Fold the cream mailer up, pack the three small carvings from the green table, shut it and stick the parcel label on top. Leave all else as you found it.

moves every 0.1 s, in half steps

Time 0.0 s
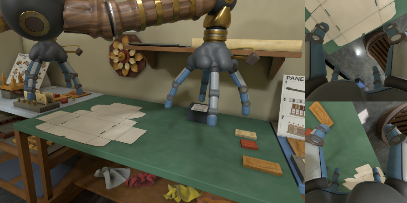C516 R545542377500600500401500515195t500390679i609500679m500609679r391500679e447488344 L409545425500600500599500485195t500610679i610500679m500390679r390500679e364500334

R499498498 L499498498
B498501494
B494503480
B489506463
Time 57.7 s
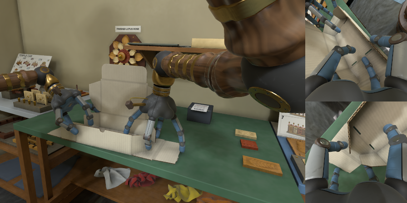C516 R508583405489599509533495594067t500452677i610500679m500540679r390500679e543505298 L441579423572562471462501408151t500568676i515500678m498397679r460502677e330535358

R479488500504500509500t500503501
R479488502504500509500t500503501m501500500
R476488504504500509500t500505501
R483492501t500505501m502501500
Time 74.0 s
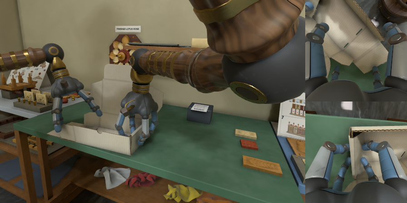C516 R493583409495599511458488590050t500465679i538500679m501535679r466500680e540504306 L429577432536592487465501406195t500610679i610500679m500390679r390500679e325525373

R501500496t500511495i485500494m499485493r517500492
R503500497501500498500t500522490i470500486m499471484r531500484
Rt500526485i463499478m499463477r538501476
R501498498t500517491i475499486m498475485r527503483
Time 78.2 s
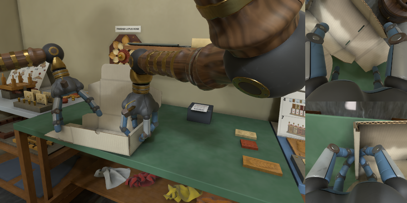C516 R496583408500600509458491590013t500483672i516502671m503516671r487496671e541503307 L429577432536592487465500406195t500610679i610500679m500390679r390500679e325525373

R507504510500508500500 L521502521499510502500
R509506513500510500500t501513491i487480490m486482487 L523504523501510502500
R507508510500508500500 L518504516502508501500r501500500
R503508505500504500500 L511500505
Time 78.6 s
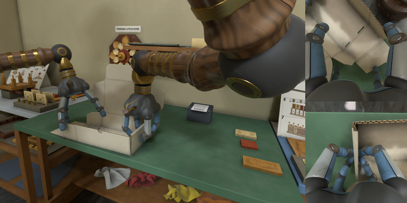C516 R497585410500600509464492593013t500482672i516501671m503516671r487496671e539503309 L433578437533593485459500409195t500610679i610500679m500390679r388501678e329520381

R498510499t501514491m485482488 L505500497
R498514499 L502500494r504499502
R498520499 L502500494r505500502
R498526499t500511493i483499489m497481487r519504486 L502502494r507500503
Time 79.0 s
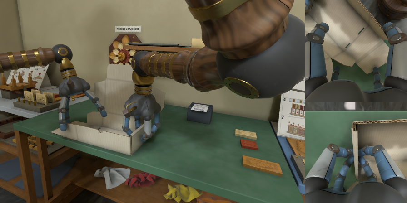C516 R498585411500600510465491593013t500483672i516501670m503515671r487496671e539503309 L434578436533593485459500409195t500610679i610500679m500390679r386499677e330520381

R499530498 Lr508501503
L503502497r509501504
Lr510502504
Rt500509495i484496490r516505489 Lr511502504
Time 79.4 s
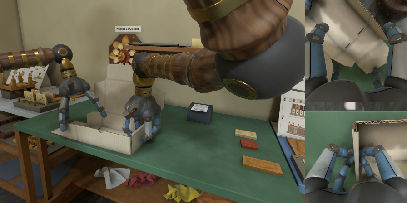C516 R498586411500600509464491593011t500484670i516504669m505515670r489495669e539504309 L434578436533593486458501409195t500610679i610500679m500390679r386499677e330520381

Lr512502504
L502500494499498498500
L500498485499496498500r513502505
L498496479499492498500e491508487
Lr514503505e494506490
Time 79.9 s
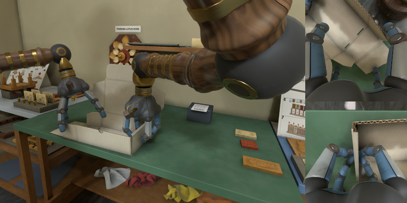C516 R498586411500600509464491593011t500484670i516504669m506515670r489495669e539504309 L433578434533594487461501408195t500610679i610500679m500390679r386499678e329522379

L503498490r515503505
R494520498500502500500 Lr515504505
Lr516504505
Lt500500499m500500499
Lt500486504m500514504
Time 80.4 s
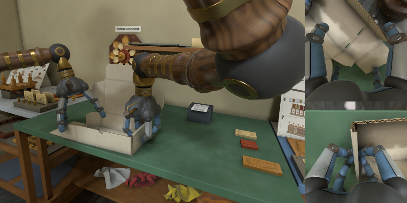C516 R498586411500600509464491593011t500484670i516503669m506514670r489495669e539504309 L433578434533594487462501408195t500610679i610500679m500390679r387499678e328522378

Lt500474508m500517505r516504505
Lt500474507m500517505
Lt500473504m500517503
Lt500473503m500517503
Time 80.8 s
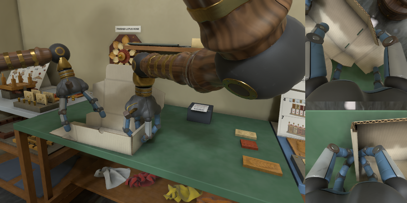C516 R498586411500600509464491593011t500484670i516504669m506514670r489495669e539504309 L433578434533594487462501408151t500581686i610500679m500410684r387501678e328522378

Lt500473501m500517502r516502505
Lt500473499m500517501
Lt500473497m500517500
L505500495t500474495m500517499
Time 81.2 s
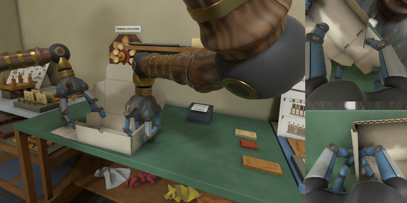C516 R498586411500600509465491593011t500484670i516504669m505514670r489495669e539504309 L433578434533594487462501408097t500548687i610500679m500431686r387502678e328522378

hold
hold
hold
hold
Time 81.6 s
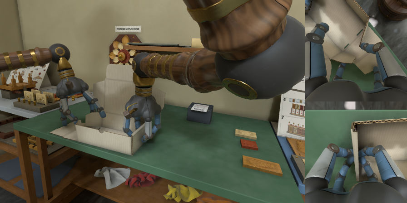C516 R498586411500600509465491593011t500484670i515503669m505514670r489495669e539504309 L433578434533594487462501407071t500531683i610500679m500440686r387502678e328522378

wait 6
R493520496
hold
hold
L515504492501500502500
L527508487504500509500
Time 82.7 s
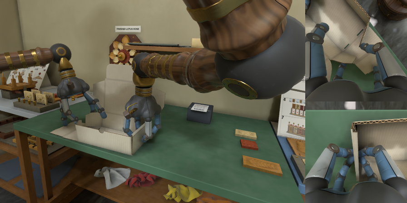C516 R498586411500600509465491593010t500484670i515503669m505514670r489495669e539504309 L434578433531594488462501407070t500531683i610500679m499441685r396503681e329522379

L532512482505500512500
L527512485504500514500t500509498
L517508490
L508502494501502502500t500508497
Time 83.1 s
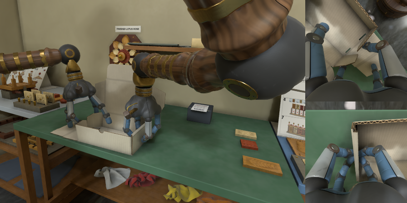C516 R498586411500600509465491593010t500484670i515503669m505514670r489495669e539504309 L438580431524597491463500407075t500538681i610500679m497443685r402503683e334521382

L503500497t500508496
Lt500504495
Lt500498496
hold
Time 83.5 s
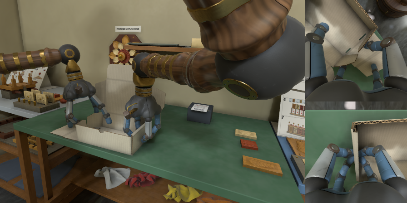C516 R498586411500600509465491593010t500484670i515503669m505514670r489495669e539504309 L438580431524597491463501407079t500541676i610500679m497443685r403503683e334521381

Lt500492504m503506498
Lt500493504m503517497
Lt500496503m503516497
Lt500500501m504509499
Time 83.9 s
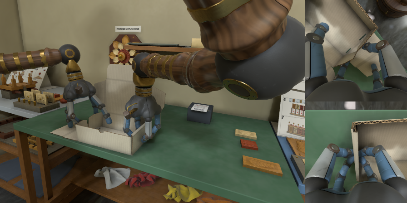C516 R498586411500600510465491593010t500484670i515503669m505514670r489495669e539504309 L439580431524597491463501407060t500535680i610500679m497455683r403503683e334521382

Lt500502501m504499500
Lt500503501m504496501
Lm504496501
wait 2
Lt500498501m503503499
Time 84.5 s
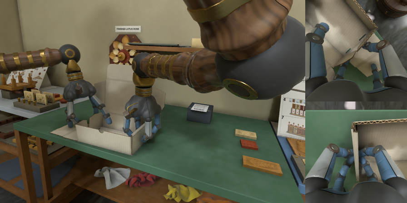C516 R498586411500600510465491593010t500484670i515503669m505514670r489495669e539504309 L438580431523597491462501407064t500537681i610500679m499453684r403503683e334521382

Lt500496501m503507498
Lt500495501m503509498
Lt500497501m503509498
Lt500499500
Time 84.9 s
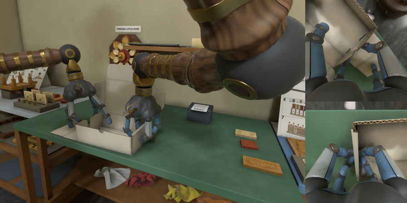C516 R498586411500600509465491593010t500484670i515503669m505514670r489495669e539504309 L439580431523597491462501407054t500533682i610500679m500460682r403503683e334521382

Lt500501500m502503499
hold
L503500497
L515500490501500504500
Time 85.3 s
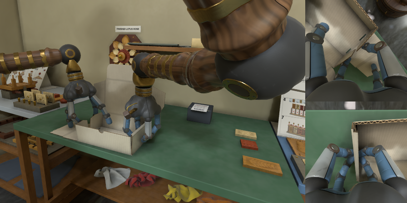C516 R498586411500600509465491593010t500484670i515503669m505514670r489495669e539504309 L439580431523597491462500407053t500534682i610500679m501462682r403503683e335520382

L530500483504500509500
L539502480504500514500e541484526
L543504479506500514500e546482528
L541510480506502514500m503503499e551484525
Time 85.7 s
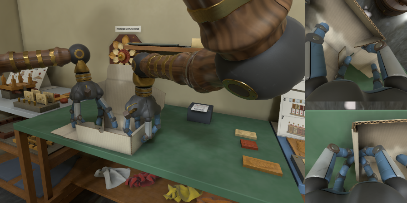C516 R498586411500600509465491593010t500484670i515503669m505514670r489495669e539504309 L445581428515599494463500407051t500534682i610500679m500463681r403503683e342518386

L538514484506502514500m502505498e550484520
L531520486506500514500m501506498
L522520489505500512500m501506498
L510512494t500499500m501505498
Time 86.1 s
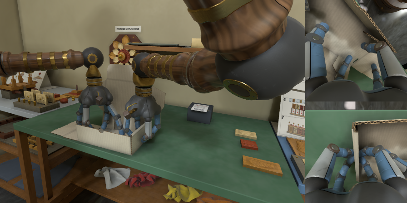C516 R498586411500600510465491593010t500484670i515503669m505514670r489495669e539504309 L452585425504600498462500407044t500534682i610500679m501470679r403503683e351515390

Lm501505498
hold
hold
hold
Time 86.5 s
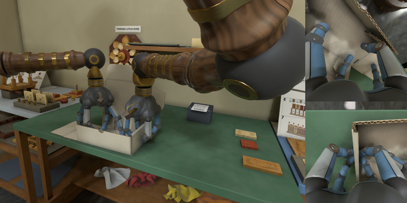C516 R498586411500600510465491593010t500484670i515503669m505514670r489495669e539504309 L452585425504600498462500408039t500533682i610500679m502475677r403503683e352515390

L479488509497500495500t500505497i497500500m498488502r492497496
L455472519495500488500i491500500r498497496
L432460529493500479500i488500500r503498497
L417454535489500474500i489500499r508499498e408514474
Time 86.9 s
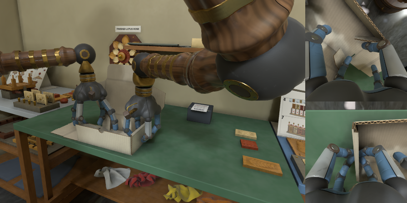C516 R498586411500600510465491593010t500484670i515503669m505514670r489495669e539504309 L446581428510599496462500408052t500537679i603500679m500466679r400500680e342518387

L408450539486500469500i489500500r510500500e407510470
L408452541488500470500i489500500r511500500e417510464
L415462536492506469500i488500500r512500500e430512462
L425476529496514470500i488500500r512500500e442512463
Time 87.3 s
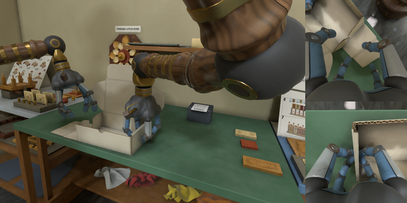C516 R498586411500600510465491593010t500484670i515503669m505514670r489495669e539504309 L426570436535593488460503408055t500538679i586500679m500463679r415500679e323521378

L437492524502520471500i488500500r512500500e455510467
L451504519508522473500i488500500r512500500e467508470
L458512517511524476500i488500500r512500500
L460512516513526477500i488500500r512500500
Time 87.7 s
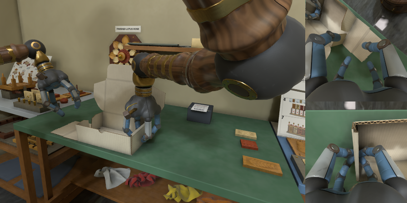C516 R498586411500600510465491593010t500484670i515503669m505514670r489495669e539504309 L414569441551584485448517417055t500538679i572500679m500463679r430500679e314523370

L463512514511526476500i488500500r512500500
L463512514511524476500i488500500r512500500
L463514514513524477500i488500500r512500500
L461514514513526477500i488500500r512500500
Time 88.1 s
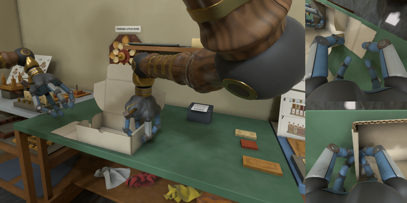C516 R498586411500600510465491593010t500484670i515503669m505514670r489495669e539504309 L406572444563575481438535430055t500538679i557500679m500463679r444500679e311524366

L460512516513526477500i488500500r512500500
L462512516513524475500i488500500r512500500
L463514514513524477500r507500500
L465512515510524478500t500490496i487500495m500514494r513500495
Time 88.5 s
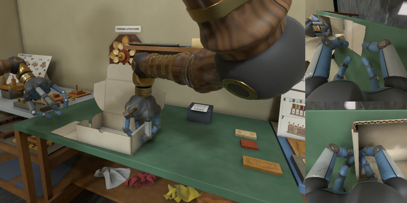C516 R498586411500600510465491593010t500484670i515503669m505514670r489495669e539504309 L398575447572565475434553447055t500538679i543500679m500463679r458500679e310523367

L479506509506514487500t500500499i498500500m500499500r502500500
L495502503503504497500t500500499i498500500m500500499r502500500
Lt500505502i500500502m500493502r499500502
Lm500496501r500500501
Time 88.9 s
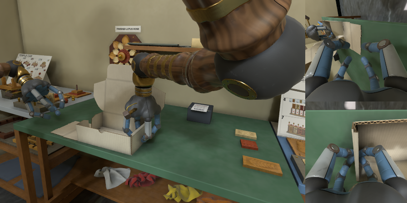C516 R498586411500600510465491593010t500484670i515503669m505514670r489495669e539504309 L395575449574561472434559453051t500536678i538500678m500465678r462500678e311522369

R495520496501500502500 L501500498500500500500
R500518494506500514500t500510496i484497491m495481489r517505490 L505514497497500495500
R502516492511500528500 L510528494496500491500
R507516491513500535500t500510495i483497490e504528443 L512534493495500488500
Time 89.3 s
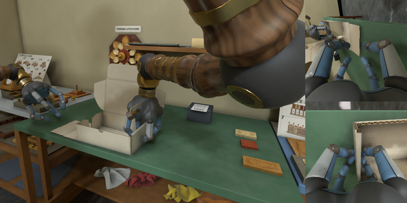C516 R498586411494599513465486593009t500485670i515503669m505514670r489495669e540506303 L396578448576559471436560452055t500538679i538500679m500463678r462500679e312522370

R507516491513500535500m495480487 L512532493495500488500e517498513
R502514494509500521500 L507520496498500493500e509496511
R497514497 L501506498
L499500498500500500500
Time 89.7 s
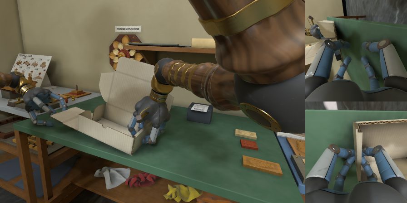C516 R499586410475595519469473591009t500486671i515504670m505514671r489495669e541509296 L398583448580553470440563451056t500538679i537500679m500462678r462500679e314523371

hold
R494514498499500502500 L505500497
L522500489
L543498481
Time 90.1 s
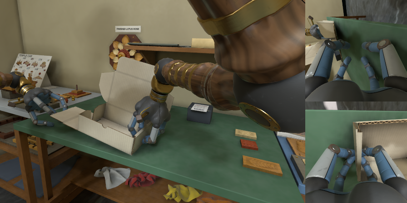C516 R499586410475595519469473591009t500485671i515504670m505514671r489495669e541509296 L400583447580553470440563451055t500538679i537500679m500462678r462500679e315523370

R492514498497500495500 L555498476
R490514497495500488500 L554498478
R483514501491500481500 L550502477i502499501
R484514500487500473500 L536496483
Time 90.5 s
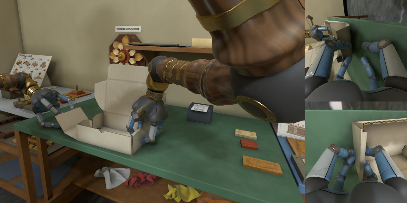C516 R499586411484598516467480592009t500486670i515504671m505515671r489495669e540507300 L410583443580552470440563451055t500538679i537500679m499463678r462500679e319526368

R483514501488500470500 L535486485m501499501e504502499
R483514501487500471500 L543476479m501499501e504502499
R485514500490500476500 L555466476e509506496
R486514498492500483500m496481488r518505488 L564460472m501498501e515506498
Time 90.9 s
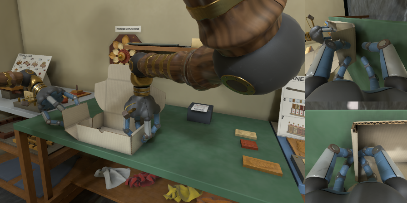C516 R498586411506600507464495593009t500484671i514503669m504513670r489495670e538503312 L419578439580553470440563451055t500538679i537500679m500463679r462500679e320527366

R490514497496500491500 L569464469e517506499
L567474469
L559484473
R492516498498502499500 L552492479i502500500
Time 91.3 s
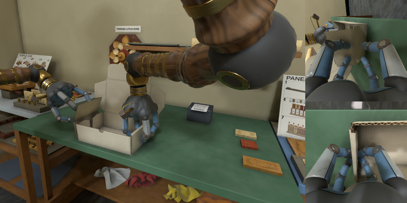C516 R498586411509599506464498593009t500484672i514503669m504513670r489494670e538502315 L433572434579553470440563451056t500538679i537500679m501462679r462500679e324529365

L543502481503500505500m499499500
L535510485506498510500m499500500
L529518487507498519500
L522524489509500526500e502488521
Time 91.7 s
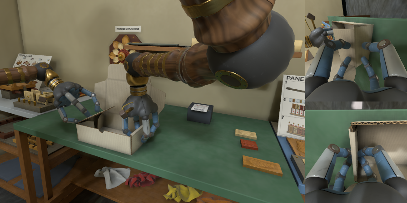C516 R498586411510599506464498593009t500484672i514503669m504513670r489494670e537502315 L440573431577558471436561452057t500538679i538501678m500461679r462500679e326529366

L514518494509500519500i501500502e499490518
Le498496506
Lm499501499
Li498504500
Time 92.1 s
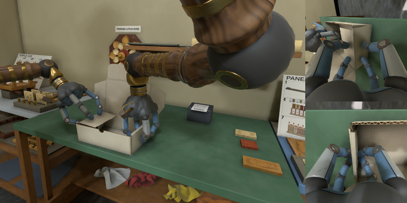C516 R498586411509599506464498593009t500484672i514503669m504513670r489494670e537502315 L442575430570566474430556455057t500538679i541497679m501461679r462500679e326528369

Li497504500
L502512501507500510500i496505500m498502500
L506518502513500520500i496506500
L509520498517500528500i494507499
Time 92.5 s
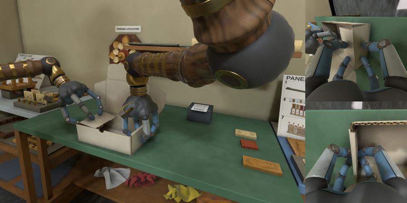C516 R498586411510599506464498593009t500484672i514503670m504513670r489494670e537502315 L443575431565573477426552457057t500538679i544495681m503461679r462500679e326527370

L510520494517500534500i492508498
L510520494517498536500i490509498m495503500
L510520494519498536500i490510498m494504499e516474540
L507514496519498536500i492509498e519472543
